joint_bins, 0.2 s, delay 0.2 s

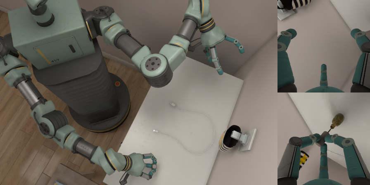R joints 73 -14 -56 40 -134 70 19, 664 221 113, 28 62 -74, -95 5 -32, 15, tips 0 -18 146, 10 6 144, -16 9 146. L joints 107 12 73 119 69 136 29, 374 621 329, 71 33 -63, -56 -27 -78, 134, tips 0 75 147, 65 -38 146, -65 -37 147. Torso joints 470. Camera 647 180 1111, -31 9 -95, 32 95 -1

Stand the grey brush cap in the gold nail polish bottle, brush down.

124 127 128 123 129 122 125 2 128 128 128 128 128 128 129 129 128 128 128 128 128 128 128 128 240 128 128 128 128 128 128 128 128 128 128
